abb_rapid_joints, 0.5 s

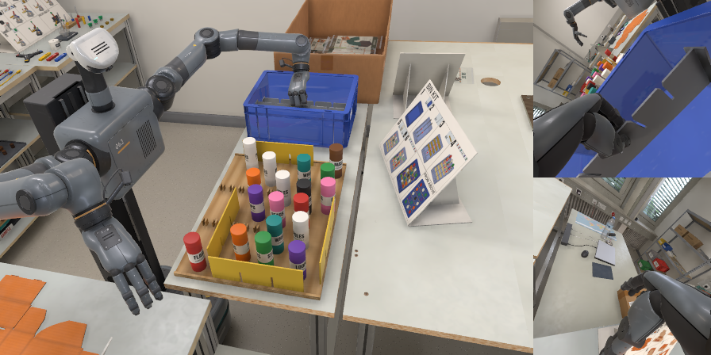R joints 77 119 -58 96 -85 78 -149, 482 -478 1228, -1 1 -100, 87 -49 -1, 96, tips 17 -13 122, 29 106 123, 6 107 125, -18 107 121. L joints 58 101 -68 72 150 -85 -112, 472 542 1013, 21 -6 -98, -2 100 -7, 0, tips 17 -38 123, 24 -53 124, 6 -53 124, -13 -42 57. Torso joints 651. Camera 957 -864 1895, -33 70 -63, 93 36 -8
T_ROB_R: MoveAbsJ [77.1,118.8,-57.7,96.2,-85.4,77.8,-149.5], vmax, fine, tool0;
T_ROB_R: g_MoveTo 96.0;
T_ROB_R: Set_thumb [16.9,-12.7,121.9];
T_ROB_R: Set_index [29.1,106.0,123.5];
T_ROB_R: Set_middle [5.6,107.0,124.6];
T_ROB_R: Set_ring [-18.0,106.8,121.1];
T_ROB_L: MoveAbsJ [58.4,101.5,-68.5,72.0,149.6,-85.3,-112.1], vmax, fine, tool0;
T_ROB_L: g_MoveTo 0.0;
T_ROB_L: Set_thumb [16.7,-38.3,122.7];
T_ROB_L: Set_index [24.0,-53.1,124.4];
T_ROB_L: Set_middle [5.6,-52.5,124.1];
T_ROB_L: Set_ring [-13.5,-42.1,56.6];
Set_torso [651.2];

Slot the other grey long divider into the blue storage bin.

T_ROB_R: Set_thumb [16.8,-12.7,121.9];
T_ROB_L: MoveAbsJ [57.2,100.9,-68.8,72.0,149.8,-84.0,-113.1], vmax, fine, tool0;
T_ROB_L: g_MoveTo 0.5;
T_ROB_L: Set_thumb [19.9,-61.8,112.3];
T_ROB_L: Set_index [23.0,-39.1,118.2];
T_ROB_L: Set_middle [5.6,-41.1,117.9];
T_ROB_L: Set_ring [-13.2,-41.3,57.1];
